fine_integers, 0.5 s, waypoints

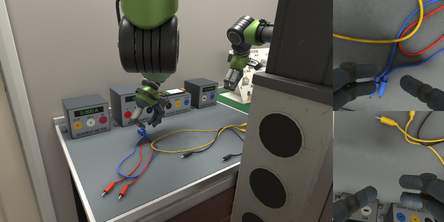R 316 -270 141, 12 6 -99, -39 92 0, 25, tips 0 -22 129, 12 21 130, -12 21 130. L 354 90 44, 1 2 -100, -28 96 1, 26, tips 0 22 129, 12 -21 131, -12 -21 131. Base. Camera -267 402 392, 78 -49 -38, -53 -85 1
31595,-26997,14148,-5936,29497,473,2510,0,-2167,12917,1151,2053,13035,-1152,2054,13034,35415,9004,4426,-4398,30935,232,2590,0,2191,12924,1152,-2110,13084,-1151,-2109,13084,0,0,0

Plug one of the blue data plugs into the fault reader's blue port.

31613,-27009,14139,-5938,29498,466,2581,0,-2251,12926,1151,2071,13052,-1151,2072,13051,34797,9189,-211,-5575,31023,772,2648,0,2167,12962,1151,-2125,13016,-1151,-2125,13016,25,7,0
